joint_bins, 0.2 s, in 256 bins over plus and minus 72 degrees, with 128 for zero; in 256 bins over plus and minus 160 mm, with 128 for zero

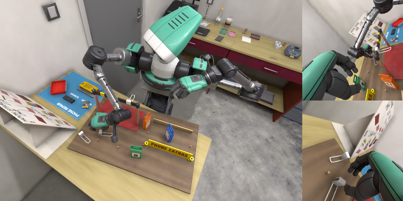R joints 132 23 -125 91 89 -108 122, 536 -216 79, -17 -22 -96, 31 -94 16, 28, tips 15 25 124, 23 69 125, 6 69 125, -10 40 66, -22 39 59. L joints 126 73 -69 121 124 -66 0, 387 122 324, 16 -30 -94, -47 82 -34, 24, tips 15 -27 125, 24 -66 126, 6 -66 125, -10 -40 66, -21 -39 60. Torso joints 185. Base. Camera 869 113 808, -64 -14 -75, -30 95 8

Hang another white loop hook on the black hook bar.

127 128 128 129 127 129 129 75 128 128 128 128 128 128 128 128 128 128 128 128 128 128 128 128 128 128 128 128 128 128 64 128 128 128 128 128 128 128 128 128 128 128 128 128 128 128 128 128 128 128
